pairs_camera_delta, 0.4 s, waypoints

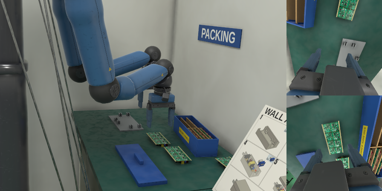R 66 113 1364, -6 97 24, 96 -2 29, 80. L 29 39 1531, -5 97 24, -95 3 -32, 78. Base. Camera 511, 5 -97 -24

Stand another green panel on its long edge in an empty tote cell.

R: position x=-3 y=+58 z=+14 | L: position x=+0 y=+0 z=+0 | base forward=+0 left=+0 turn_left=+0.0
